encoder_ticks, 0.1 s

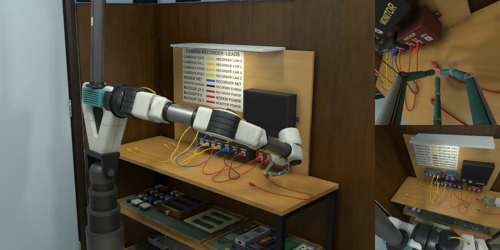R joints 74 82 -96 76 -34 54 -93, 575 -447 43, 39 59 -70, -38 -60 -71, 14, tips 0 -14 199, 11 7 200, -11 7 200. Torso joints 304. Base. Camera -1025 -1635 717, 66 71 -23, 73 -68 -1
2891,2984,954,2910,1659,2661,988,14,0,-14,199,11,7,200,-11,7,200,304,0,0,2048

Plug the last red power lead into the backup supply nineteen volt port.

2896,2945,931,2891,1671,2645,986,14,0,-15,199,12,7,200,-11,7,200,304,0,0,2048
